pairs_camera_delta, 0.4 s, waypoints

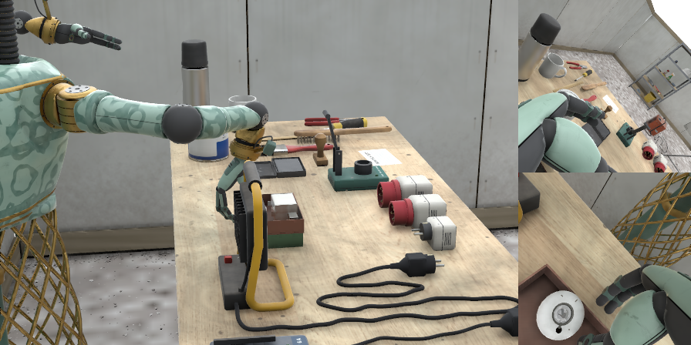R -30 81 1767, 38 87 32, -91 40 -2, 37, tips 13 15 104, 18 63 106, 3 64 105. L -365 -309 2012, 77 30 -56, -57 -4 -82, 81, tips 13 10 103, 18 -89 104, 3 -89 105. Camera 718, -2 -94 -33

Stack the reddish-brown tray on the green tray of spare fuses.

R: position x=-1 y=-8 z=-3 grip=+1 thumb thumb_x=+0 thumb_y=-1 thumb_z=+0 index index_x=+0 index_y=+1 index_z=+0 middle middle_x=+0 middle_y=+1 middle_z=+0 | L: position x=+0 y=+0 z=+0 rotation rx=+0.0 ry=+0.0 rz=-0.1
